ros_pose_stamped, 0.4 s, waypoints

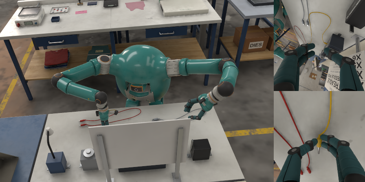R 443 -142 31, 0 1 -100, 97 25 0, 7, tips 0 -13 145, 12 11 147, -12 11 147. L 476 338 247, 0 -64 -77, 87 38 -32, 24, tips 0 21 145, 12 -20 146, -12 -20 146. Base. Camera 1460 306 1207, -75 -18 -64, -19 98 -5
right_pose: {position: {x: 0.4434, y: -0.1422, z: 0.0313}, orientation: {x: -0.612, y: -0.791, z: -0.004, w: 0.003}}
right_gripper: {position: 0.0067}
right_thumb: {thumb_x: 0.0000, thumb_y: -0.0129, thumb_z: 0.1453}
right_index: {index_x: 0.0115, index_y: 0.0106, index_z: 0.1465}
right_middle: {middle_x: -0.0115, middle_y: 0.0112, middle_z: 0.1466}
left_pose: {position: {x: 0.4764, y: 0.3382, z: 0.2465}, orientation: {x: 0.470, y: 0.814, z: -0.297, w: 0.171}}
left_gripper: {position: 0.0238}
left_thumb: {thumb_x: 0.0000, thumb_y: 0.0213, thumb_z: 0.1455}
left_index: {index_x: 0.0115, index_y: -0.0196, index_z: 0.1464}
left_middle: {middle_x: -0.0115, middle_y: -0.0196, middle_z: 0.1464}
base: {forward: 0.0000, left: 0.0000, turn_left: 0.000}

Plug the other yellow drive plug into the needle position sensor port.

right_pose: {position: {x: 0.4626, y: -0.1589, z: 0.0726}, orientation: {x: -0.438, y: -0.899, z: -0.004, w: 0.001}}
right_gripper: {position: 0.0000}
right_thumb: {thumb_x: 0.0000, thumb_y: -0.0039, thumb_z: 0.1413}
right_index: {index_x: 0.0115, index_y: 0.0036, index_z: 0.1435}
right_middle: {middle_x: -0.0115, middle_y: 0.0042, middle_z: 0.1436}
left_pose: {position: {x: 0.4762, y: 0.3383, z: 0.2467}, orientation: {x: 0.470, y: 0.814, z: -0.297, w: 0.171}}
left_gripper: {position: 0.0241}
left_thumb: {thumb_x: 0.0000, thumb_y: 0.0208, thumb_z: 0.1451}
left_index: {index_x: 0.0115, index_y: -0.0193, index_z: 0.1469}
left_middle: {middle_x: -0.0115, middle_y: -0.0193, middle_z: 0.1469}
base: {forward: -0.0001, left: 0.0000, turn_left: 0.000}
